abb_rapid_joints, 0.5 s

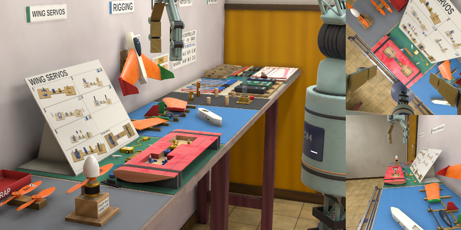R joints -8 22 108 0 50 8, 700 95 305, 0 0 -100, 0 -100 0, 176. Torso joints 161. Base. Camera 1165 1566 504, -31 -92 -23, -95 31 0
MoveAbsJ [-8.1,22.2,107.8,-0.1,50.0,8.1], vmax, fine, tool0;
g_MoveTo 176.0;
Set_torso [160.9];
Set_base [0.0,0.0,0.0];

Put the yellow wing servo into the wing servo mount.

MoveAbsJ [-5.6,27.0,107.7,-0.1,45.4,14.8], vmax, fine, tool0;
g_MoveTo 126.1;
